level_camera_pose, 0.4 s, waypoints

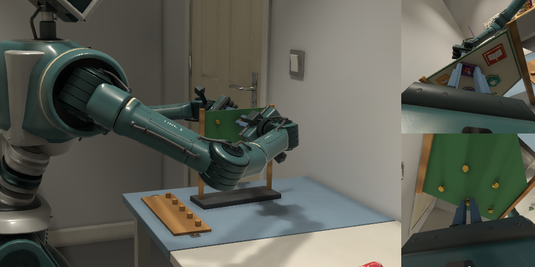R 119 290 1599, -44 1 90, -69 64 -34, 10. L 98 291 1636, 44 0 -90, -63 71 -31, 28. Base. Camera 522, 0 20 98, 100 -1 0
R530572650456501590431564466010 L524573659544500410437571469028 B500500500

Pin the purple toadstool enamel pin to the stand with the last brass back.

R529572652456501590432564466000 L524573659544500410437571469000
